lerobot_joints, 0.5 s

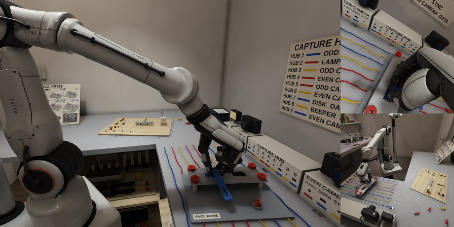R joints 45 -14 129 -3 35 -12, 418 -300 72, 2 8 -100, 71 -70 -4, 14, tips 22 48 176, 34 83 178, 9 84 177, -14 58 81, -31 58 73. Torso joints 333. Base. Camera -17 -500 380, 71 65 -27, 67 -74 0
{"j1.pos": 44.7, "j2.pos": -13.5, "j3.pos": 128.8, "j4.pos": -2.6, "j5.pos": 35.2, "j6.pos": -12.4, "grip.pos": 10, "thumb_x.pos": 21.5, "thumb_y.pos": 48.1, "thumb_z.pos": 176.1, "index_x.pos": 34.2, "index_y.pos": 83.3, "index_z.pos": 177.9, "middle_x.pos": 8.9, "middle_y.pos": 84.0, "middle_z.pos": 177.4, "ring_x.pos": -14.2, "ring_y.pos": 58.2, "ring_z.pos": 81.3, "little_x.pos": -30.6, "little_y.pos": 58.4, "little_z.pos": 73.2, "t1.pos": 332.9, "forward.pos": 0.0, "left.pos": 0.0, "turn_left.pos": 0.0}

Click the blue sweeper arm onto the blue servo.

{"j1.pos": 41.3, "j2.pos": -11.5, "j3.pos": 126.3, "j4.pos": -14.6, "j5.pos": 38.8, "j6.pos": -2.8, "grip.pos": 0, "thumb_x.pos": 22.6, "thumb_y.pos": 58.4, "thumb_z.pos": 173.2, "index_x.pos": 33.0, "index_y.pos": 76.9, "index_z.pos": 176.0, "middle_x.pos": 8.6, "middle_y.pos": 79.2, "middle_z.pos": 175.4, "ring_x.pos": -14.4, "ring_y.pos": 61.3, "ring_z.pos": 79.5, "little_x.pos": -30.9, "little_y.pos": 59.8, "little_z.pos": 72.5, "t1.pos": 332.7, "forward.pos": -0.1, "left.pos": 0.1, "turn_left.pos": 0.0}
